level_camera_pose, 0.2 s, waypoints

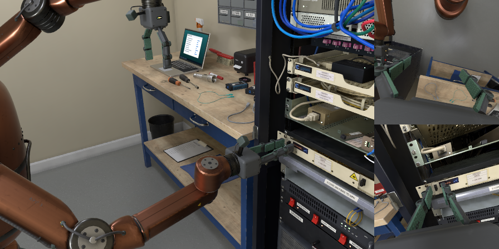R 259 513 922, 88 0 47, 47 2 -88, 30. L -116 282 1120, 0 100 0, -47 0 88, 138. Camera 1498, -3 41 91, 100 7 0
R565628481588500547547502412030 L471571530500600500453500588138

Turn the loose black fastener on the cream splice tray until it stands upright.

R555628475588500547547502412042 L471570530
